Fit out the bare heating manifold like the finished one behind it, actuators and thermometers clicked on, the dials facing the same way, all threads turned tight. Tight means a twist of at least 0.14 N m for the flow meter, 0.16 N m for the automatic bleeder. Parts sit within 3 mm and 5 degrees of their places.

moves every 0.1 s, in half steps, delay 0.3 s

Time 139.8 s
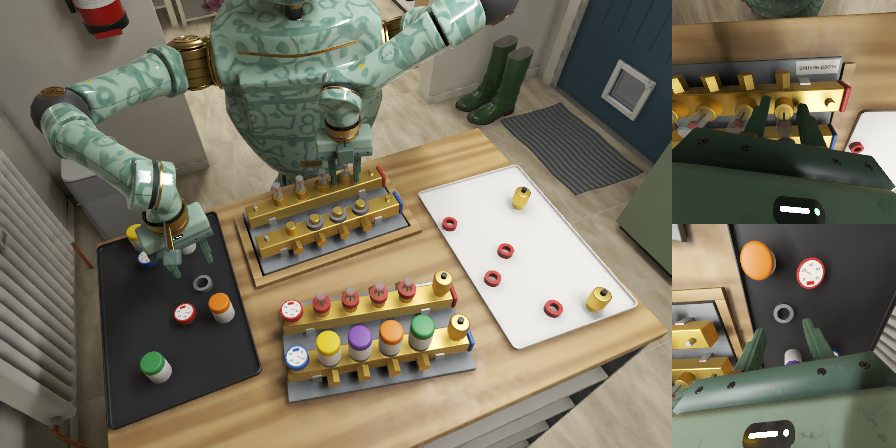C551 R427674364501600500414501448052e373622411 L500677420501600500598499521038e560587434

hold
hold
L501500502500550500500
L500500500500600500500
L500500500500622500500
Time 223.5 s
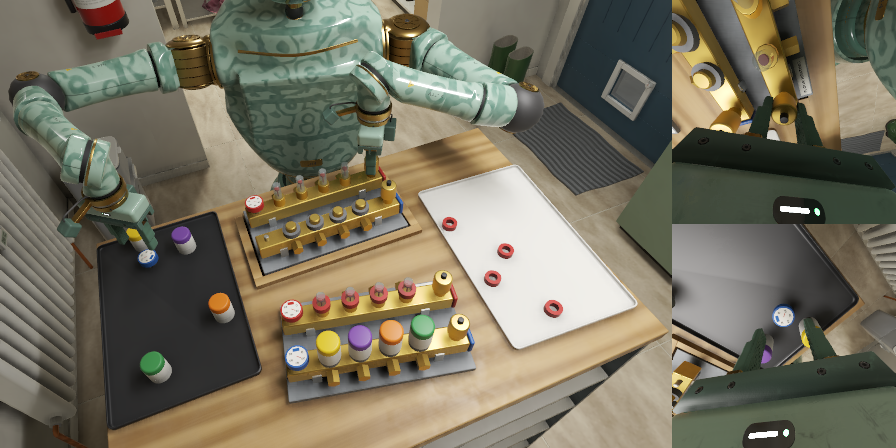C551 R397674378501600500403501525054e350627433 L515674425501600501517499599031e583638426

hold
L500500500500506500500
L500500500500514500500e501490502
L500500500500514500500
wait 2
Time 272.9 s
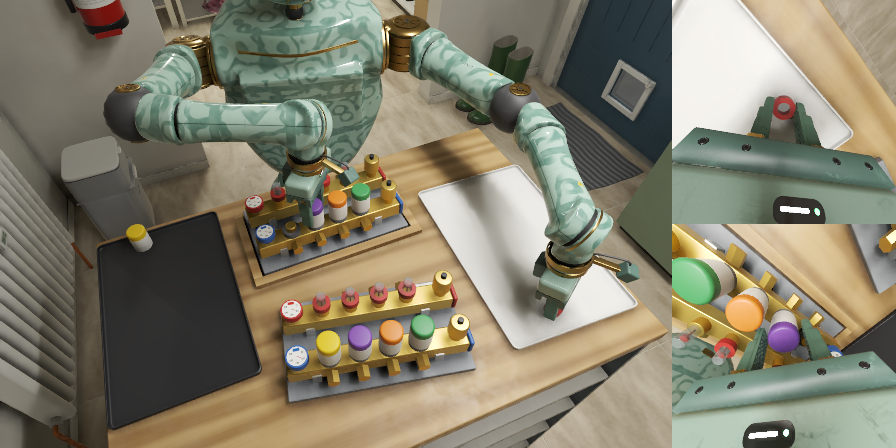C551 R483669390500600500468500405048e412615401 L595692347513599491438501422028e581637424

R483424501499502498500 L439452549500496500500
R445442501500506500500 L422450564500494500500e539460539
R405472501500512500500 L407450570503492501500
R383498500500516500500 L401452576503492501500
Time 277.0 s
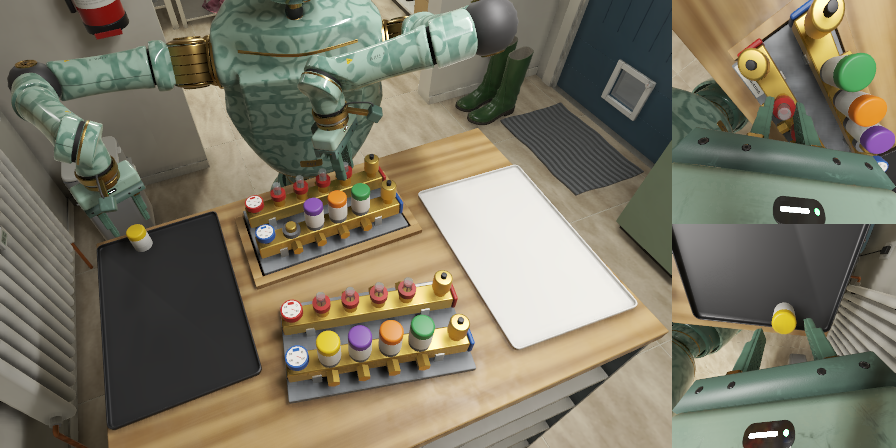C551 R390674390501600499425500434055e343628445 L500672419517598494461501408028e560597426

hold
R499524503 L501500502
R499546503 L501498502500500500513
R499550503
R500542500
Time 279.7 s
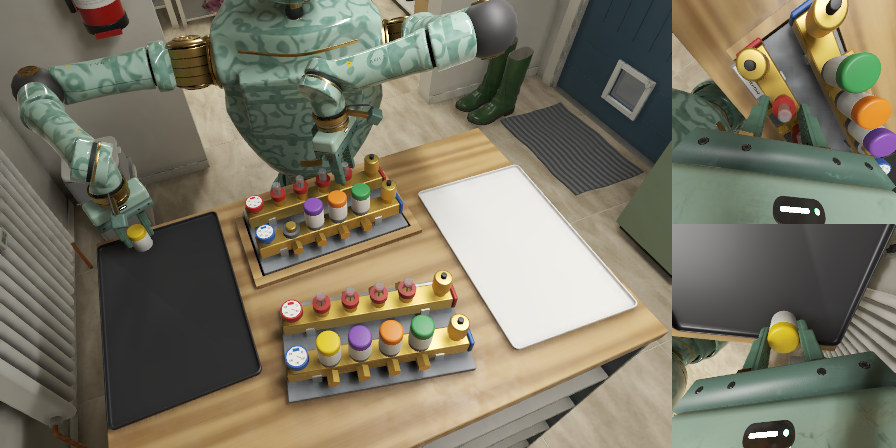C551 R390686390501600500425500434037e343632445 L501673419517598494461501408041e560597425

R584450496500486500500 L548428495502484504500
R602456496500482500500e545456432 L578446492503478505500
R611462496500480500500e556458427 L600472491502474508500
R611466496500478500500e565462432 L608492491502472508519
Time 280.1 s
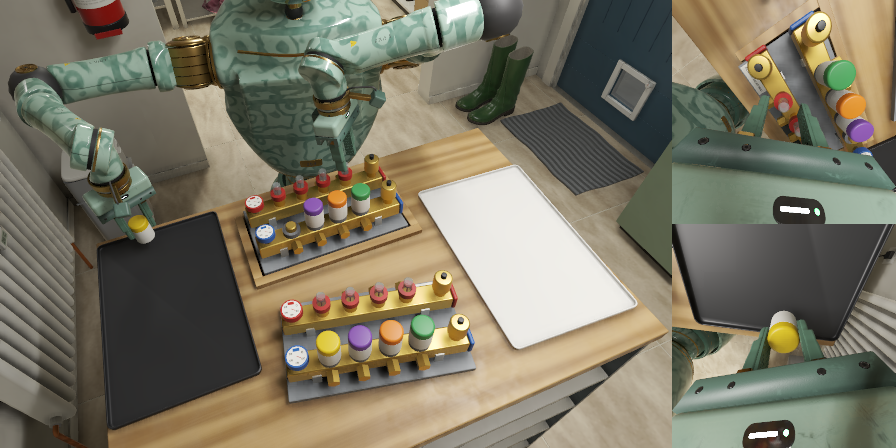C551 R396677390501600500428500431037e345628441 L502662419516599494464500407041e563591431

R611472496500476500500 L610506490502470508500
R612472493499476498500 L609508488502470508500
R613476495499476498500 L610508490502470508500
R613476495499476498500 L609508488501470506500
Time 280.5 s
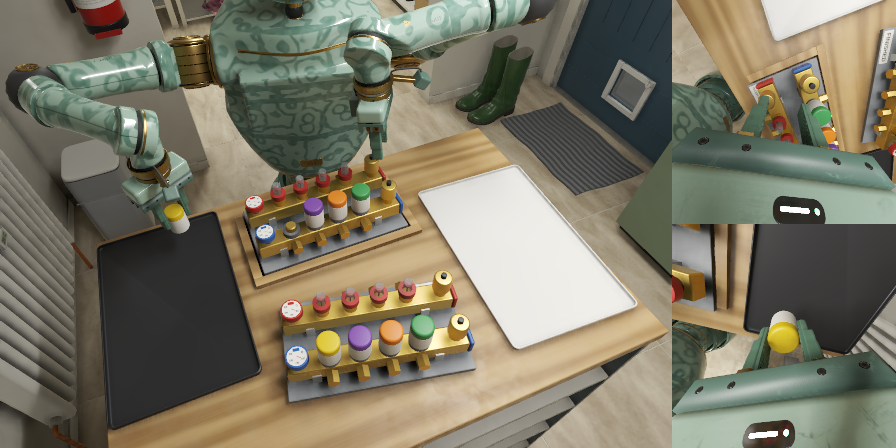C551 R415670389500600500437500423037e357620427 L518654418511599497478500402042e582593444

R613478495499478498500 L605508488501474506500
R613480495499480498500 L597508490500478504500
R607484496499482498500 L580506491499484503500
R598490496500484500500 L563504492498488501500
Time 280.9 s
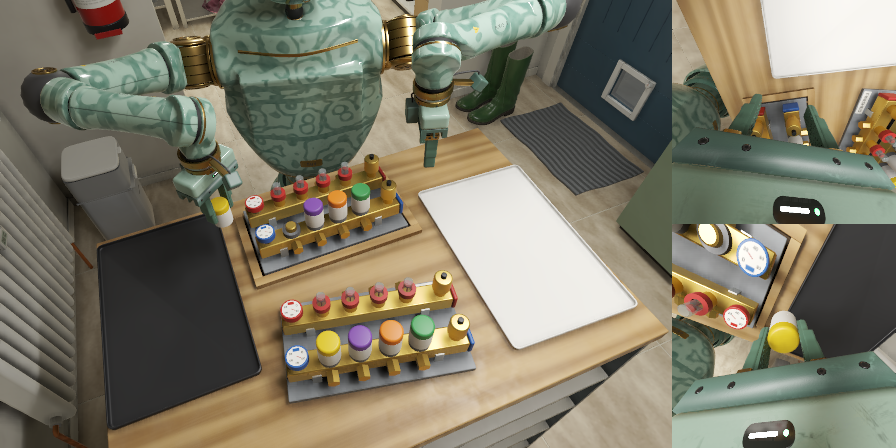C551 R439664388500600500451500413037e374614413 L541656415504600501500501400060e599604458

R575502495499488498500 L542502496498492501500
R554512497499492498500 L525502497
R528518498 L513500498499498498500
R508518498
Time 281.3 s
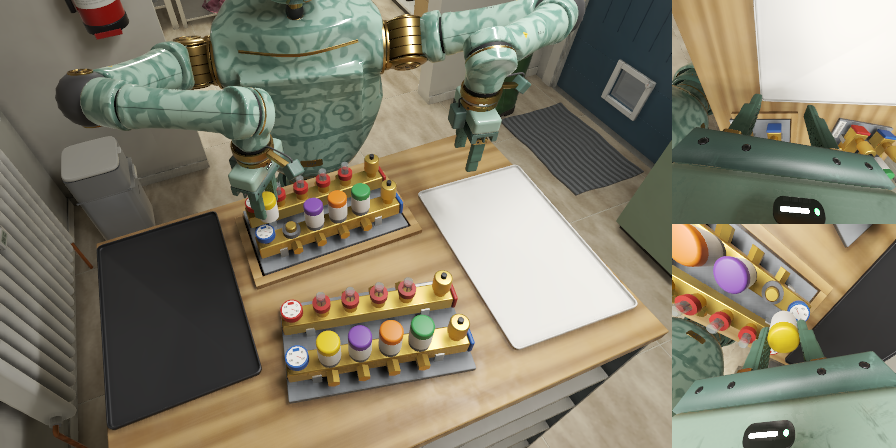C551 R464660387500600500466500406037e395610405 L561658413500600501515501401060e606613467

R500512500 L501498502
R498504501
hold
L500500500
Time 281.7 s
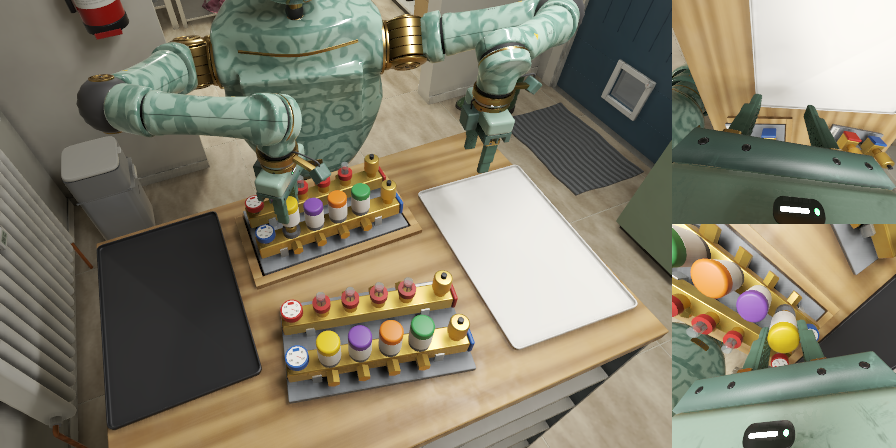C551 R472664386500600500469500405037e402612403 L564658413500600500517500401060e607615469

hold
hold
R498504501500502500500
R499508498
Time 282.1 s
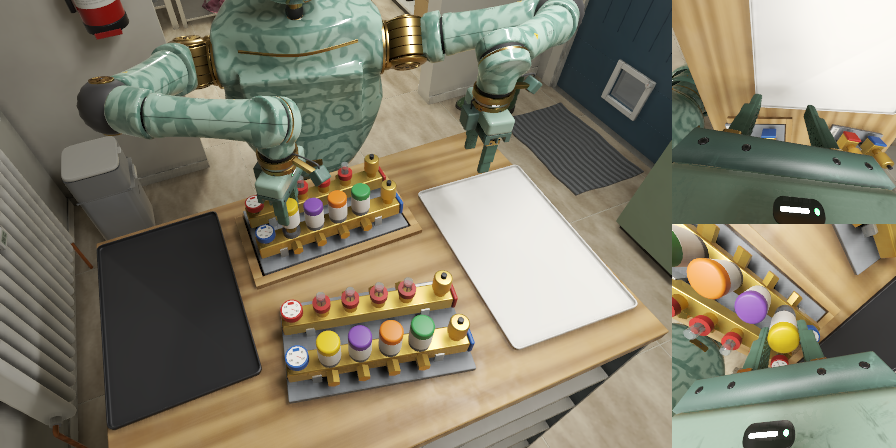C551 R472665386500600500469500405037e401613403 L564658413500600500517500401060e607615469

R499512498
R500514500
R498516501
R498518501
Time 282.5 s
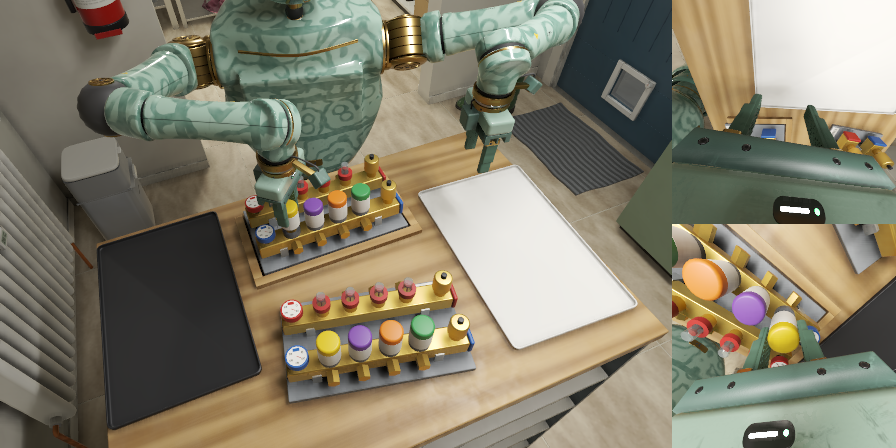C551 R472666386500600500468500405037e401613403 L564658412500600500517500401060e607615469

R498518501
R500518500
R500520500
R500524500
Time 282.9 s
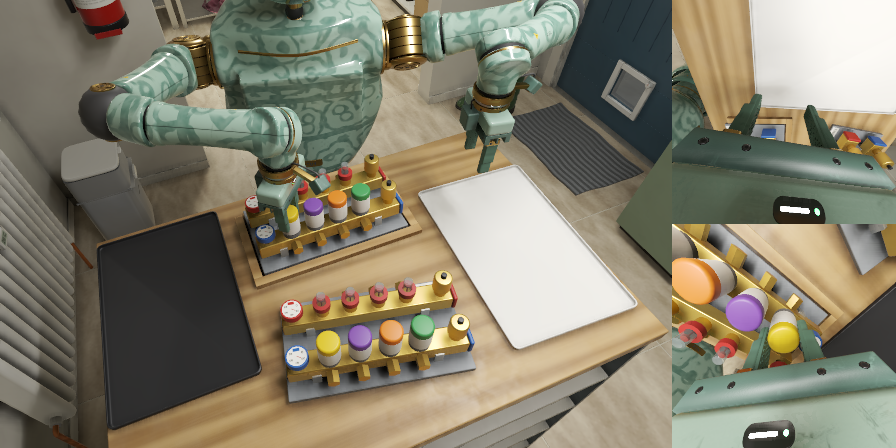C551 R471669386501600500468500405037e401615402 L564658413500600500517500401060e607615469

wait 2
R500514500
R500504500
R500500500
R500496500
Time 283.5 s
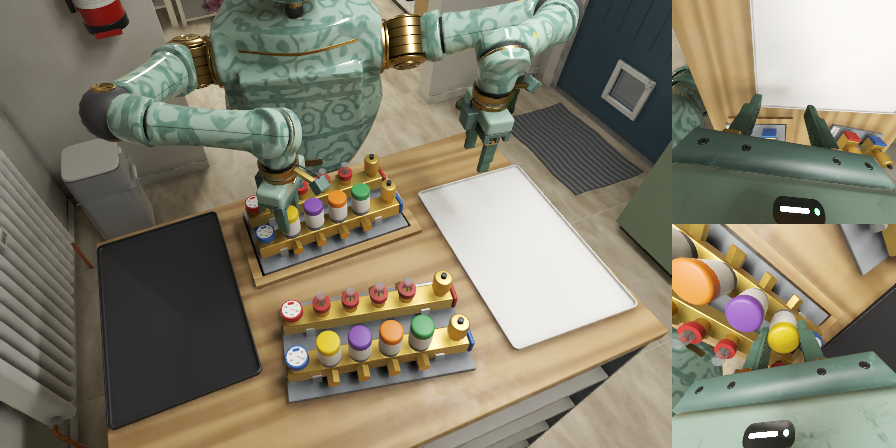C551 R471670386501600500468500405037e401616402 L564658413500600500517500401060e607615469

hold
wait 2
R498498501500500500512
hold
hold
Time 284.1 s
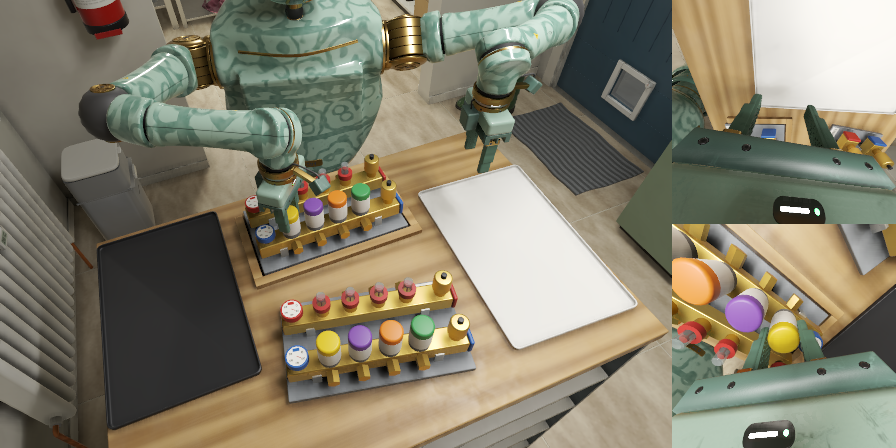C551 R472670386501600500468500405037e401616402 L564658413500600500517500401060e607615469

R501500502
hold
hold
hold
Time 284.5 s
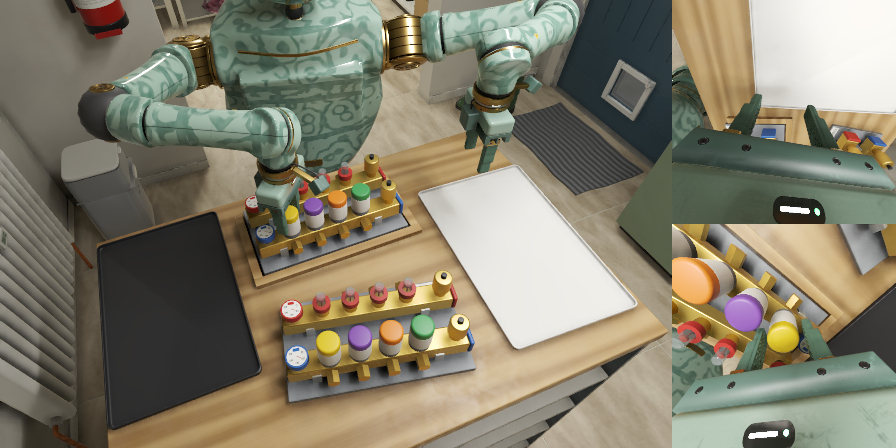C551 R471669386501600500468500405049e401615402 L564658412500600500517500401060e607615469

R499482503
R499462503
R496436502500502500500
R487422502500508500500
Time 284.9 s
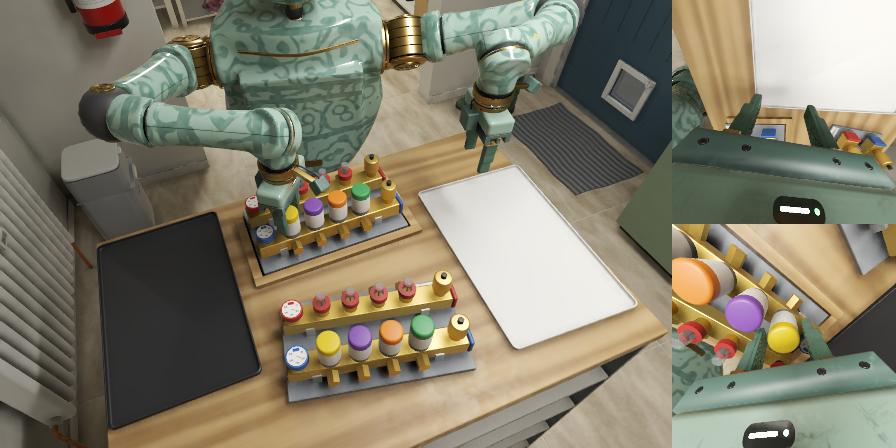C551 R471669386501600500468500405049e401615402 L564658412500600500517500401060e607615469

R451432508500520500500
R411456513501534502500
R387480518501544502500
R381494519500550500511
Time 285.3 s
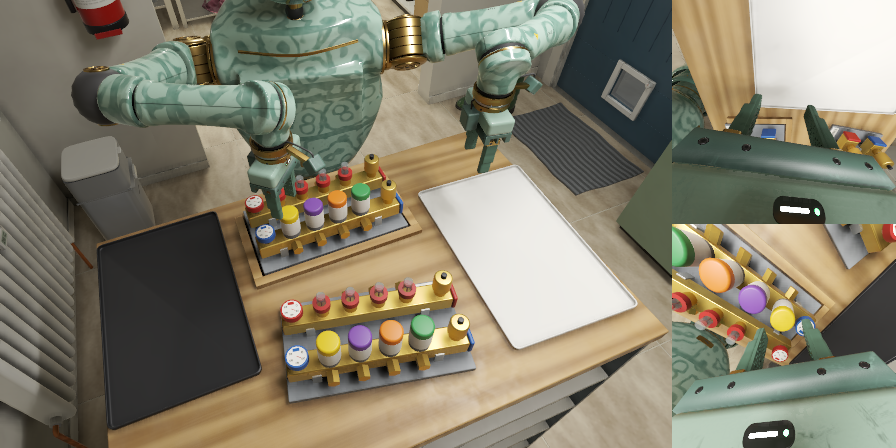C551 R469656386501600500464500407049e400609405 L565658412500600500517500401060e607615469

R382504518500556500500
R384508517501560502500
R382510518501560502500
R383512520501556502500
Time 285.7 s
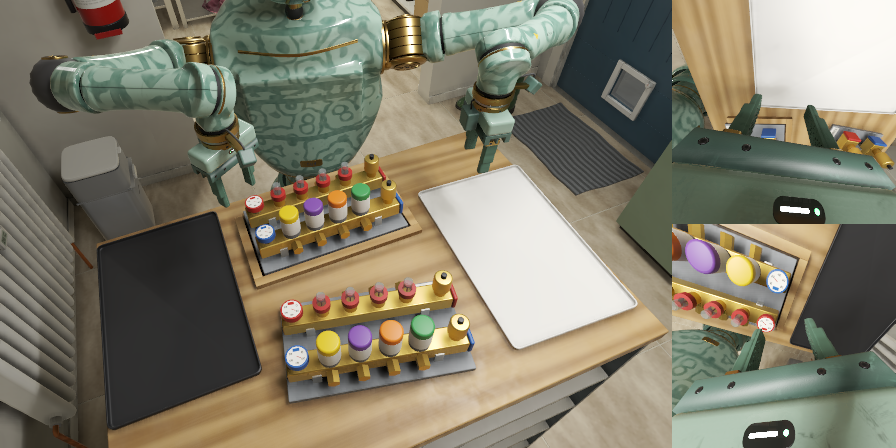C551 R446652390501600499436500423060e381607412 L564658412500600500517500401060e607615469

R390512519501550502500
R398510517501544502500
R416508513501532502500
R434506509501522502500
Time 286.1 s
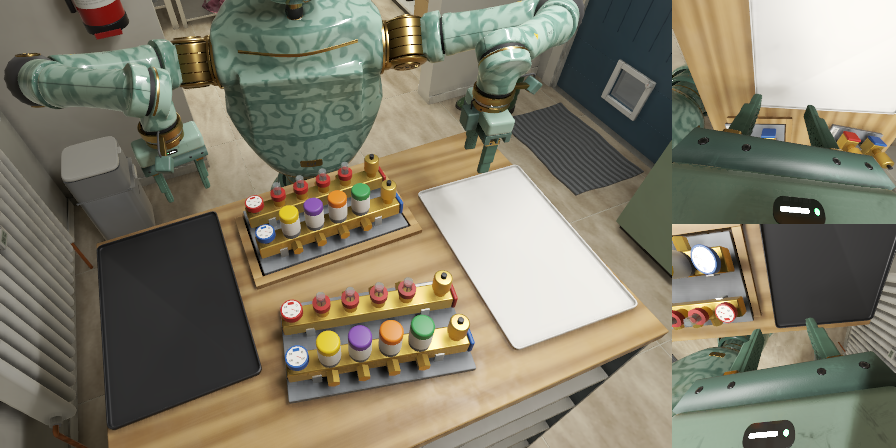C551 R425654393501600499412501452060e361613425 L564658412500600500517500401060e607615469

R455504508501514502500
R471504505501508502500
R486502502501504502500
R494500501
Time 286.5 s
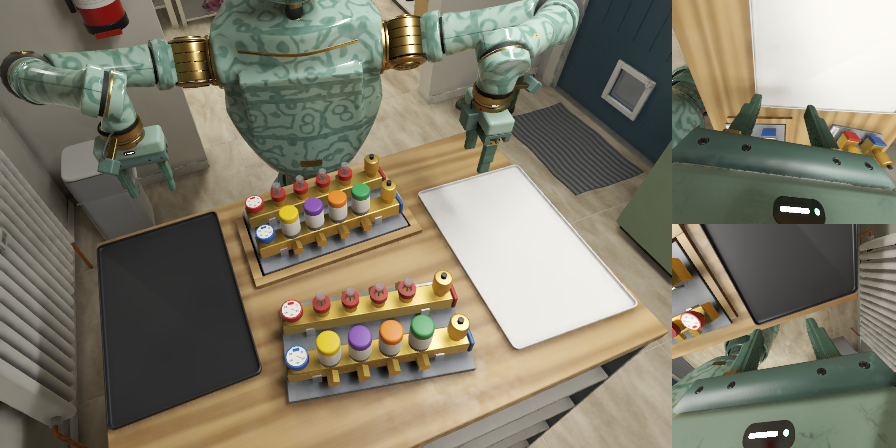C551 R406656396501600500403501476060e350618437 L564658413500600500517500401060e607615469

hold
hold
hold
hold
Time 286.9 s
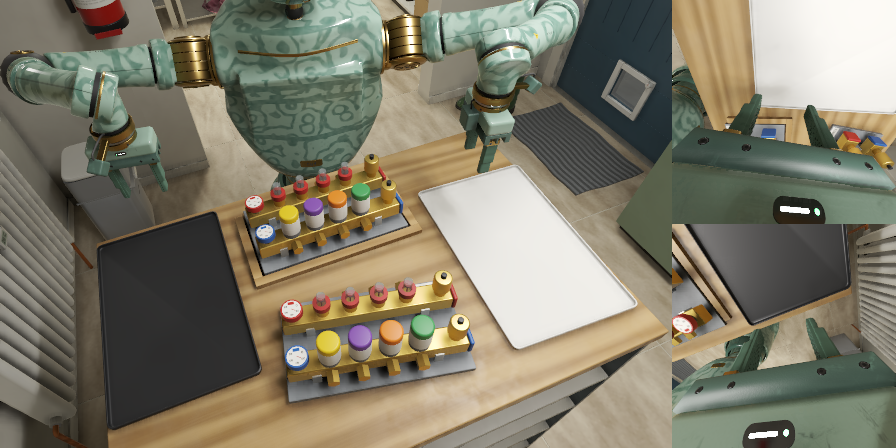C551 R403656396501600500402501479060e348619439 L564658412500600500517500401060e607615469

hold
hold
hold
hold
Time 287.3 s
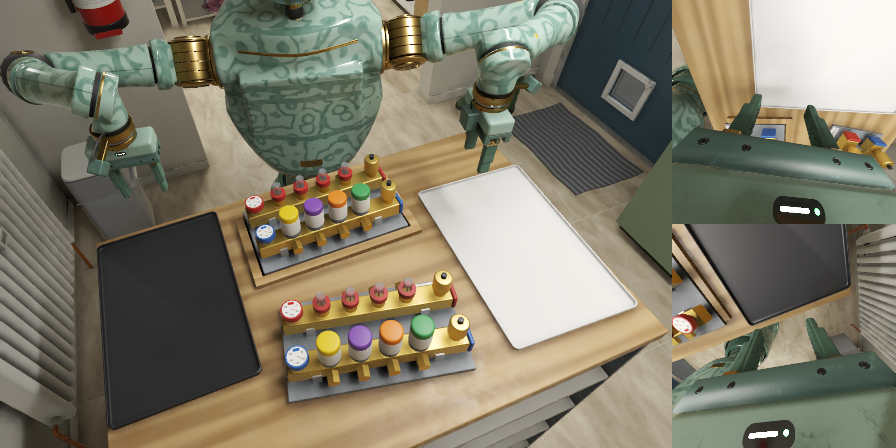C551 R403656396500600500402500479060e348619439 L564658412500600500517500401060e607615469

hold
hold
hold
hold
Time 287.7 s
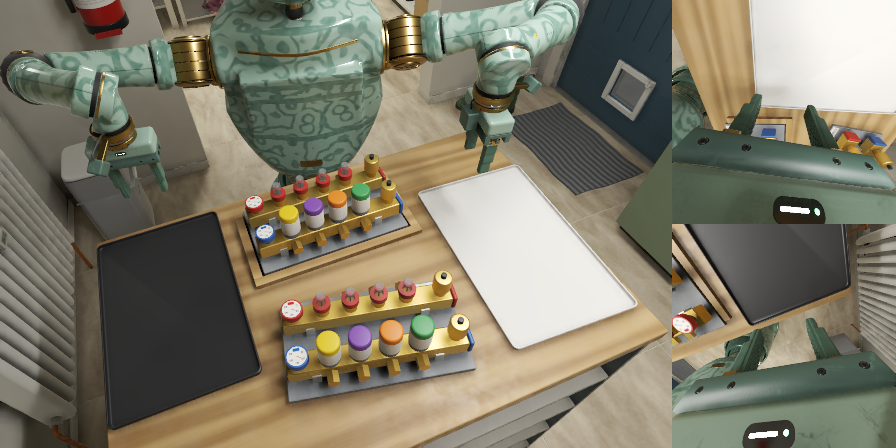C551 R403656396500600500402500479060e348619439 L564658412500600500517500401060e607615469

done
